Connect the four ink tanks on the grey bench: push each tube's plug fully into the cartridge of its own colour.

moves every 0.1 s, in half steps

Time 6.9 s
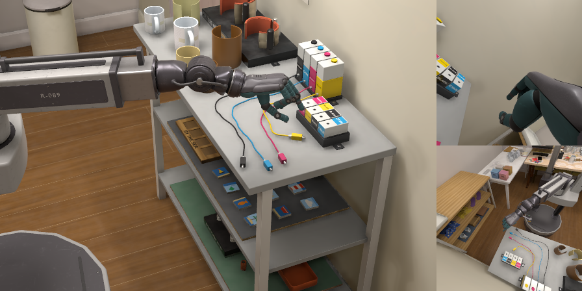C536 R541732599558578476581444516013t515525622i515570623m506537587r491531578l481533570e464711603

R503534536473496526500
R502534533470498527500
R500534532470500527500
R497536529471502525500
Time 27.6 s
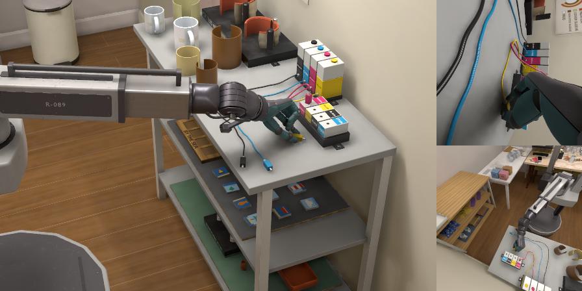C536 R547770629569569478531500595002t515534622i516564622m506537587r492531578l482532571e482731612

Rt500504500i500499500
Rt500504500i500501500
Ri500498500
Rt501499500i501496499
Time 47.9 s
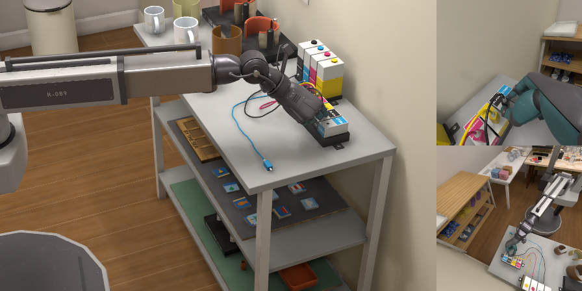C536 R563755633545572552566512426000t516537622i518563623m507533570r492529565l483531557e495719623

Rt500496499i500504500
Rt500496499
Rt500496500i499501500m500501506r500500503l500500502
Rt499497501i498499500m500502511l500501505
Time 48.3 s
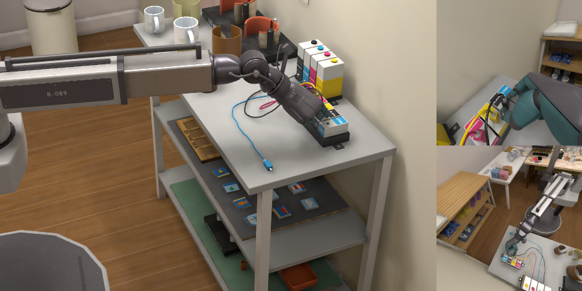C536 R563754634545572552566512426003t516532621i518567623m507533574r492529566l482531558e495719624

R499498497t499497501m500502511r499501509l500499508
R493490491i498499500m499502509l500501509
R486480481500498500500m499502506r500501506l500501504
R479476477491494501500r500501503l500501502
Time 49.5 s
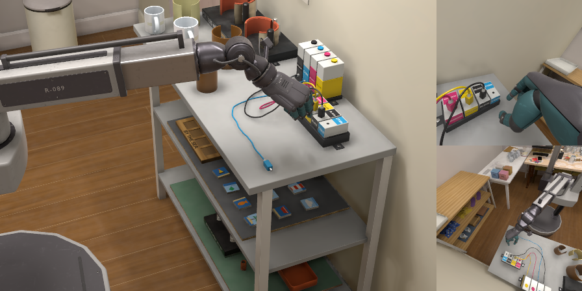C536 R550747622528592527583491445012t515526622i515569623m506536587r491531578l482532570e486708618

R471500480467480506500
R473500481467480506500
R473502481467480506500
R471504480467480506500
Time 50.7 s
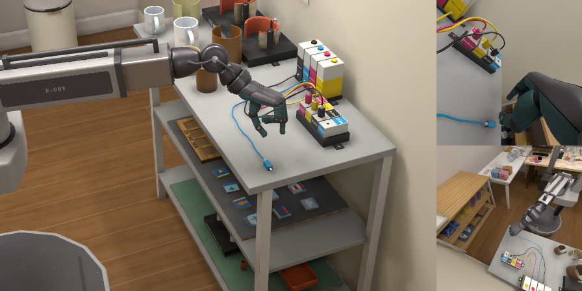C536 R532752609516593468598483499013t515525622i515569623m506536587r491531578l482532570e471712619

R482520491468480505500
R484522492467480506500
R486524492467480506500
R487526495468480505500
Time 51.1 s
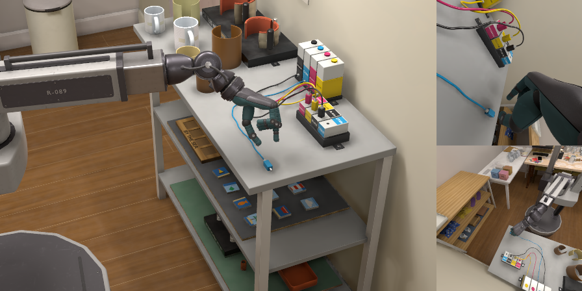C536 R528757606520582447598489519013t515525622i515569623m506536587r491531578l482532570e467717621

R489526496468480505500
R493526497472482506500
R496522499476486506500
R500518500481490503500
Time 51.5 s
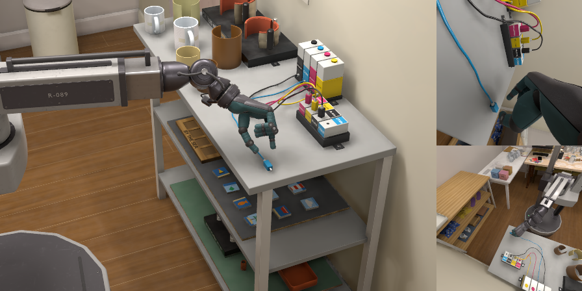C536 R527761605524572434595498532013t515525622i515569623m506536587r491531578l482532570e464723623

R500510500488494502500
R500504500496496500500
hold
hold
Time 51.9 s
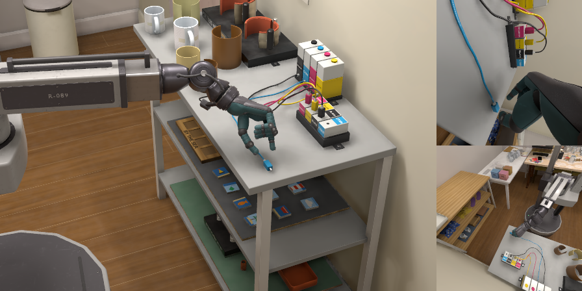C536 R526762605525569432594500535013t515525622i515569623m506536587r491531578l482532570e464725624

R506508490
R509518482t500501500i500502500
R510530480t500503500i500498500
R507536483502498501500i500498500
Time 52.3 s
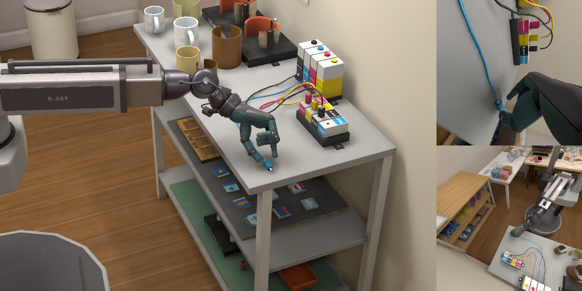C536 R528766602525569432594500535011t516526622i515569623m506536587r491531578l482532570e465728621

R504530489
R501520496i500501500
R503510499t500505499i500496500m500499498r500499498l501500499
Rt499500500i499500500m500500499r500500499l501500500
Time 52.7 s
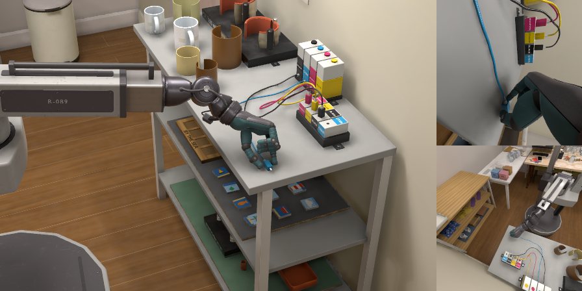C536 R528770601526570433594500535007t514529621i515567623m506536586r492531578l482532570e465731620

Rt501502500i500499500
Rt501508499i501493499m500499497r500499497l501500498
Rt502513496i502487497m500498496r500499496l501499496
Rt502514496i502487497m500498496r500499496l502499496
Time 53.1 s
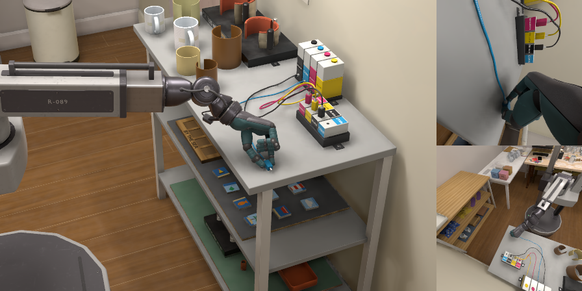C536 R528770601526570433594500535000t515535620i516561622m506535584r492531576l483532568e465731620

Rm501498496r500499496l502499496
R500500500t501504499i501496499m501499496r500499496l501499496
Rm500499496r500499496l501499496
Rt501505499m500499496r500499496l501500497
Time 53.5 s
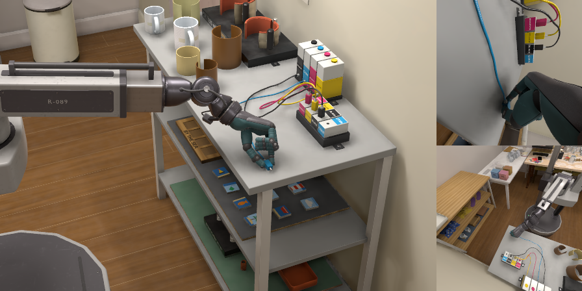C536 R528770601526570433594500535000t515536620i516561622m507533578r492529571l484530562e465731620

Ri500495499m500499496r500499496l501500497
Ri500494499m500499496r500499496l500500498
R503498499m500499496r500499496l500500498
R503488499502502501500t501506498i501493498m500500496r500500496
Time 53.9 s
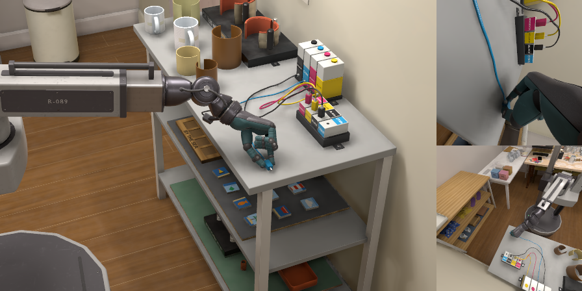C536 R528770601525570433594500535000t515536621i516561622m507532573r492528567l484530558e465731620

R504474500507506498500t501510498i502490498l500501499
R506464500517510496500m500501498r500500497l500501499
R510460502526514495500t501510497m500500498r500500497
R516456504531518493500
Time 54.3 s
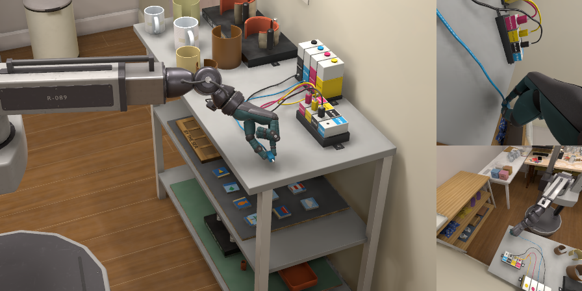C536 R530762602523578442596492527000t515536622i517560622m507532570r492528565l483531557e467724619

R519458505533520492500
R523460507533520492500
R524464510533520494500
R528466511533520492500
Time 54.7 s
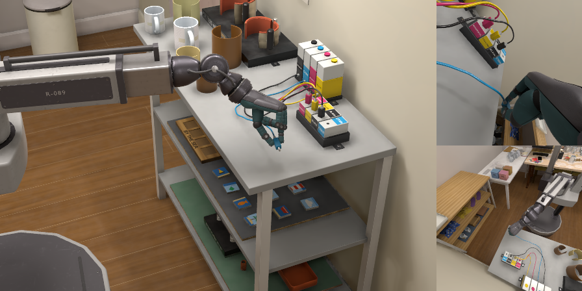C536 R534754604520589459598482509000t515536622i517560622m507532570r492528565l483531557e471716617

R532470513533520492500
R533474513533520492500
R535476514535520492500t502511496
R535478516535520492500
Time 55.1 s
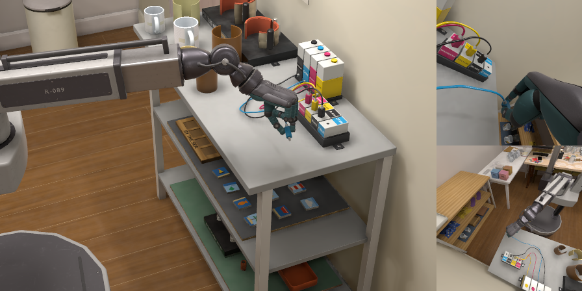C536 R541749608521596480597476490000t515536622i517560622m507532570r492528565l483531557e477711616

R536482517533518492500t502512496
R536486518533518492500
R536488518533520492500
R536490518533520492500
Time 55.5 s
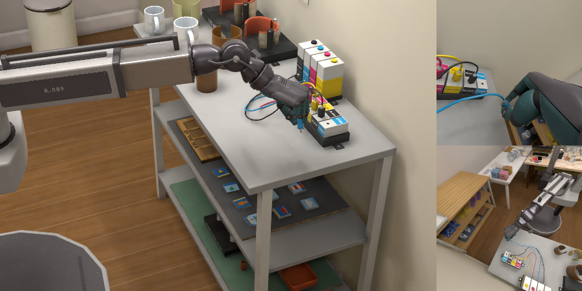C536 R549746613526597500592476470000t515536622i517560622m507532570r492528564l483531557e484708616

R538492519533520492500t503514495i501489497
R536496518533520492500t503515494i501488496
R533500520533520492500t503516494i501487496
R531502519535520492500t503515494
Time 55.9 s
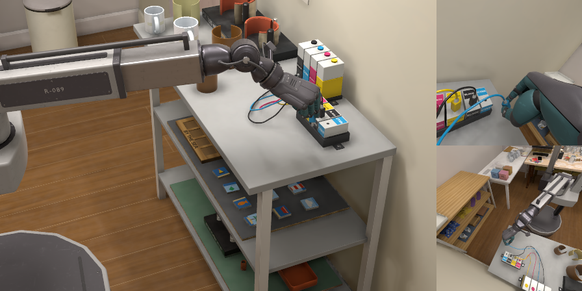C536 R556745617533593519585480452000t515537621i516560622m507532570r492528564l483531557e489708616

R531504521535520492500
R528506517533518492500
R525508518533518492500
R522510515533520492500
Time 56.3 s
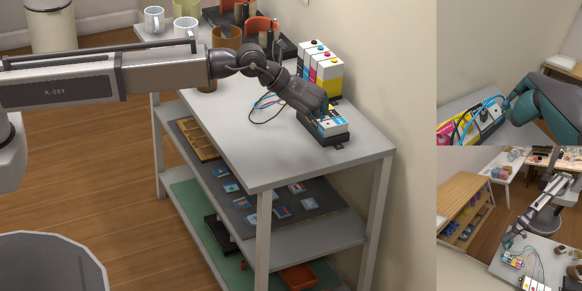C536 R562746622542583536576489436000t515537621i516561622m507532570r492528564l483531557e493711617

R519512516533520492500
R514512514529518492500
R509512510524514494500
R506508507514508497500
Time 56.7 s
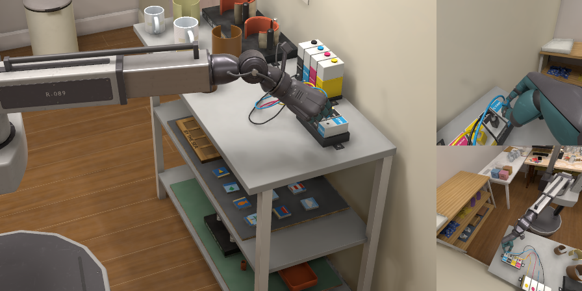C536 R565748625551573546568499427000t515537621i516561622m507532570r492528564l483531557e494716619

R505506504507504498500
hold
R500502500
hold
hold
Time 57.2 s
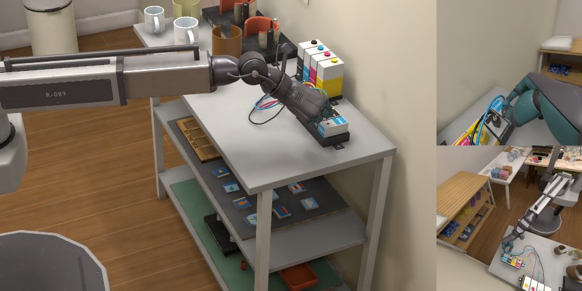C536 R565748625552572547567500426000t515537621i516561622m507532570r492528564l483531557e494717619

R503508499506500496500
R504514500509500493500
R505514498507500494500
R505510498
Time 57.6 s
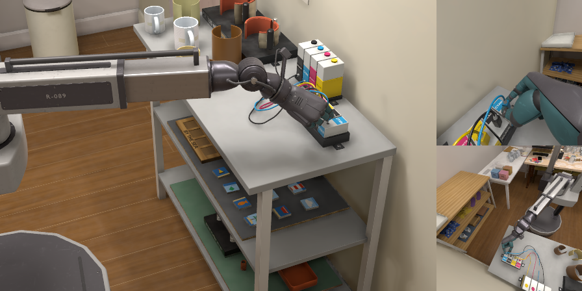C536 R566750626554568550567501426000t515537621i516561622m507532570r492528564l483531557e493720618

R503508499
R500508500
R500506500
hold
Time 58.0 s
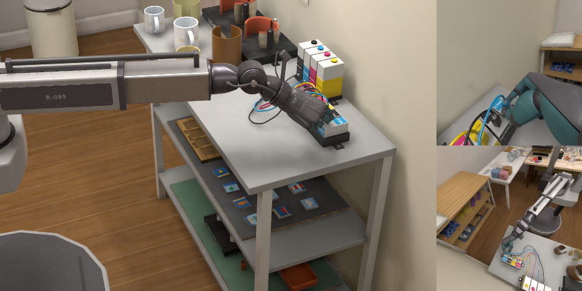C536 R566752625554568550567500426000t515537621i516561622m507532570r492528564l483531557e493721618

hold
R502508501t503522490i504479493m500500501r499501499l501500501
R501512503t504526486i505474490
R500514504t503527486i504473489
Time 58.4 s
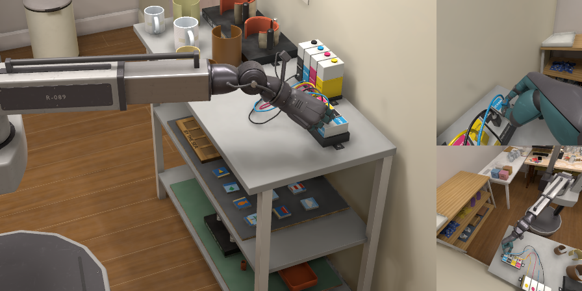C536 R566752626555567550567500426000t516538621i519561622m507532570r492529565l483531557e493722618

R501518503r500500498
R500520504t503525487i504474490m500500499
R500522504
R500524506
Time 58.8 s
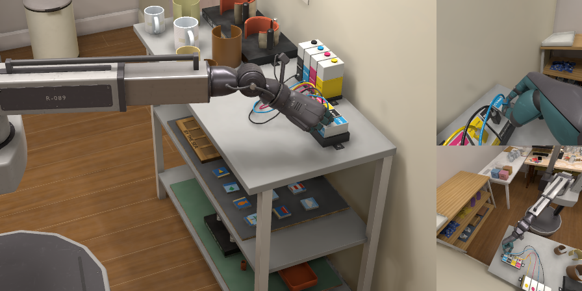C536 R566754626555567550567500426000t516539620i517562622m507532570r492529564l483531557e493724618

R500522506
Rt502523489i503471489
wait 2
R502514505t500511496i500484496r500500499l500500501
R501510503t499500500i499500500r500500501l500500501
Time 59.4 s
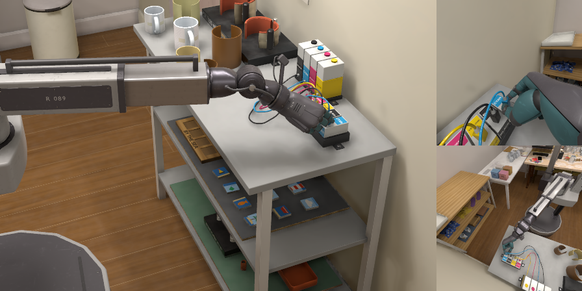C536 R566755626555567550567500426000t518541620i518564623m507532570r492529564l483531557e493725618

R501506503t500499500i500501500r499500500l501500500
R502502501r500500499l501500500
Rt500499499i501500500r500500499
R503498499
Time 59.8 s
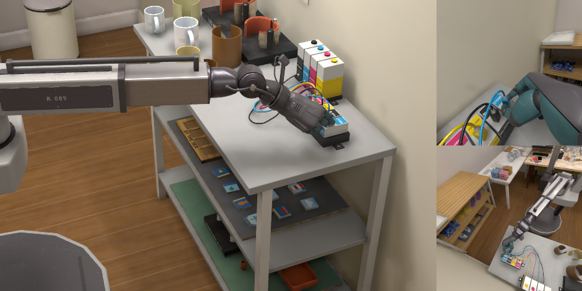C536 R566755626554568550567500426000t517539620i518566623m507532570r492529565l483531556e493724618

Rt500497499i500502500
R503500497t500498500
hold
R501498496t499495502i499499500m500501508r500501506l500499505
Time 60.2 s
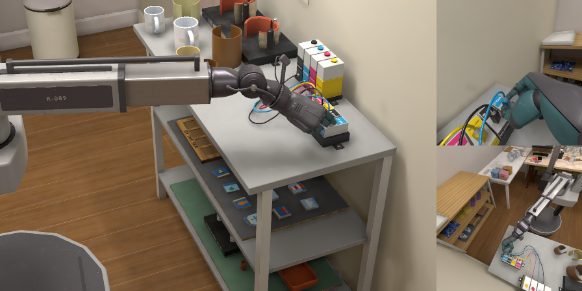C536 R566755626554568550567500426000t517537619i518568623m507532570r492529565l483531556e493724618

R495492491i499498500
R486484486t499495502i499498500m500502509r499501506l499501508
R475474477t499497501i499499500m499502508r499501506
R468468468t499497501m499502507l500501504
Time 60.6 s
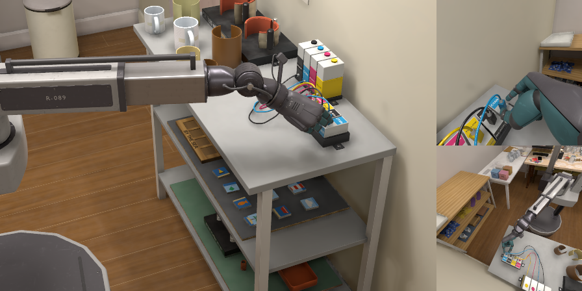C536 R563752623554568550567500426003t516532621i516566623m507534580r492530573l482531564e490721616

R463468464m500502506r500501503l500501502
R462470461i499500500r500501503l500501505
R461474463m500501502l500501505
R464480466l500501502
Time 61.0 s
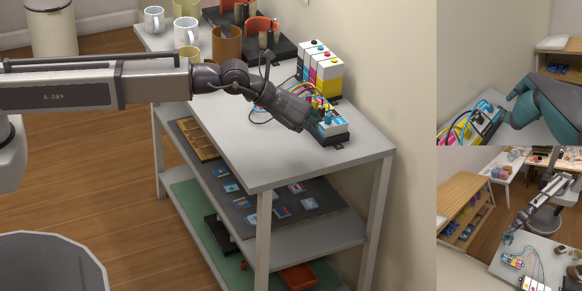C536 R555745615554568550567500426006t516530622i515566623m507536586r491531577l482532569e482716609

R472486472l500500502
R482492480
R491498490
hold
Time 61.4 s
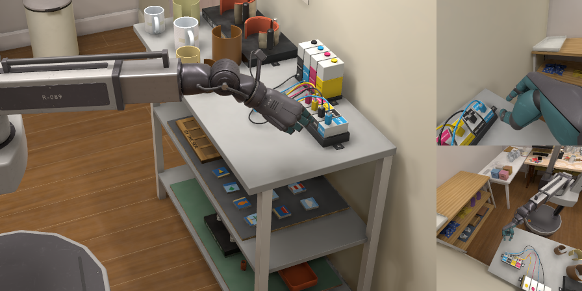C536 R550743611554568550567500426006t516530622i515566623m506536586r491531578l482532570e477714605

hold
R502500501
hold
hold
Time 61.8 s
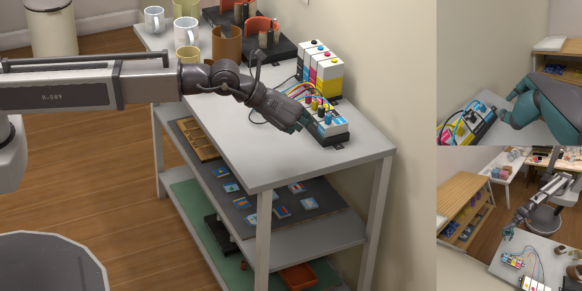C536 R550743611554568550567500426006t516530622i515566623m506536586r491531578l482532570e477714605

hold
hold
hold
hold
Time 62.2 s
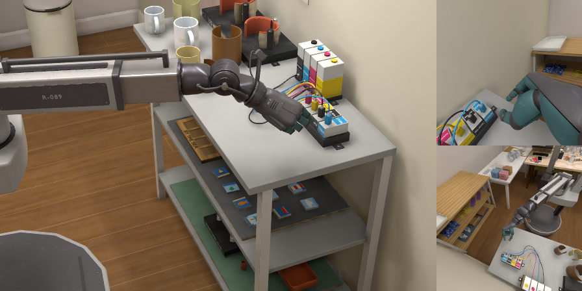C536 R550743611554568550567500426006t516530622i515566623m506536586r491531578l482532570e477714606

done
